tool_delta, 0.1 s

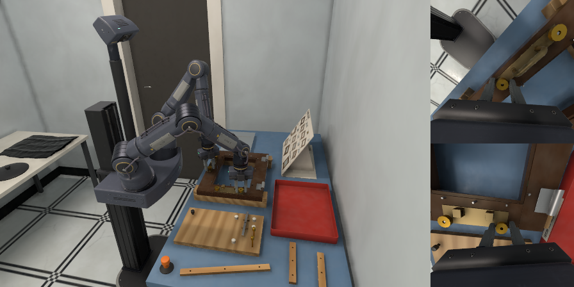R 82 814 1116, 0 100 0, 100 0 -3, 31. L -75 815 1334, 1 100 0, 90 0 43, 31. Base. Camera 907, -2 45 89, 100 5 0

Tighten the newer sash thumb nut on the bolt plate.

R500500500500500453507 L500500500500501547486 B500500500
